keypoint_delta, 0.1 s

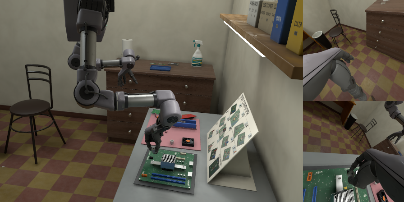R 37 626 989, 12 99 -2, -64 9 76, 6, tips 15 32 124, 22 61 126, 5 45 64, -12 42 57, -28 40 52. L -121 574 1712, 38 92 7, 76 -27 -59, 96, tips 15 12 123, 26 -105 124, 5 -106 125, -16 -106 122, -40 -102 103. Base. Camera 713, 2 38 93, 100 -4 0

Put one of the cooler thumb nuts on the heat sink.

R515509480470504512475499500t502511496i499487495m500500500r500501499l500500499 L500500501 B500500500
